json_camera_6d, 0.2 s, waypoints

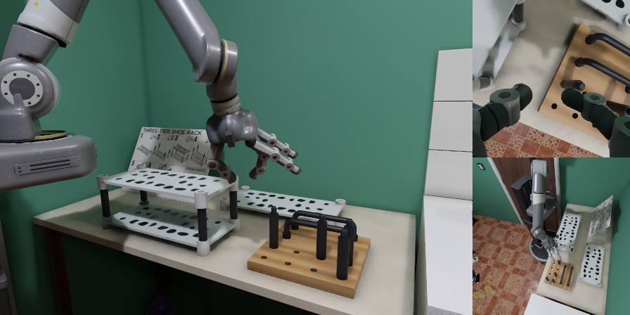R 19 38 766, 22 80 57, 98 -17 -14, 31, tips 0 -33 175, 30 123 159, 0 21 176, -30 122 159. Camera 410, -2 -98 -20
{"arm": {"position": [0.019, 0.038, 0.766], "rotation": [0.019, -0.583, 0.812, 0.976, -0.166, -0.142], "gripper": 0.031, "thumb": [0.000, -0.033, 0.175], "index": [0.030, 0.123, 0.159], "middle": [0.000, 0.021, 0.176], "ring": [-0.030, 0.122, 0.159]}}

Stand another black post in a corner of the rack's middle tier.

{"arm": {"position": [0.052, 0.052, 0.734], "rotation": [0.202, -0.674, 0.711, 0.920, -0.117, -0.373], "gripper": 0.036, "thumb": [0.000, -0.030, 0.176], "index": [0.030, 0.125, 0.157], "middle": [0.000, 0.029, 0.178], "ring": [-0.030, 0.125, 0.157]}}
